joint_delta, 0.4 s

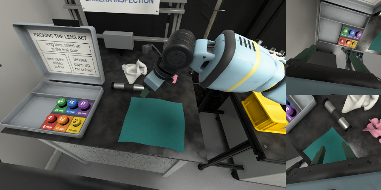R joints 116 19 -81 99 81 -76 17, 518 34 117, 17 35 -92, 89 -46 -1, 54. L joints 23 110 27 104 114 -103 22, 399 473 283, 0 0 -100, 0 -100 0, 110. Torso joints 361. Base. Head 8 50. Camera 206 11 458, 64 9 -77, 14 -99 0

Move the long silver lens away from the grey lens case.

R491396504278564524230500 L501500501499501499500500 T499 B500500500
